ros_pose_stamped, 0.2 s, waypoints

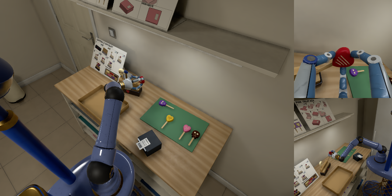R 669 340 208, 95 -25 -19, -28 -95 -15, 44, tips 0 -30 146, 27 15 146, -25 15 146. Base. Camera 12 -321 1026, 50 46 -74, 67 -74 -1
pose: {position: {x: 0.6689, y: 0.3399, z: 0.2081}, orientation: {x: 0.757, y: -0.156, z: 0.634, w: 0.033}}
gripper: {position: 0.0442}
thumb: {thumb_x: 0.0000, thumb_y: -0.0301, thumb_z: 0.1461}
index: {index_x: 0.0270, index_y: 0.0153, index_z: 0.1463}
middle: {middle_x: -0.0251, middle_y: 0.0149, middle_z: 0.1465}
base: {forward: 0.0000, left: 0.0000, turn_left: 0.000}

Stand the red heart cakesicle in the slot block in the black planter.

pose: {position: {x: 0.6700, y: 0.3661, z: 0.2176}, orientation: {x: 0.748, y: -0.078, z: 0.658, w: 0.029}}
gripper: {position: 0.0292}
thumb: {thumb_x: 0.0000, thumb_y: -0.0200, thumb_z: 0.1426}
index: {index_x: 0.0120, index_y: 0.0083, index_z: 0.1413}
middle: {middle_x: -0.0104, middle_y: 0.0076, middle_z: 0.1412}
base: {forward: 0.0000, left: -0.0001, turn_left: 0.000}
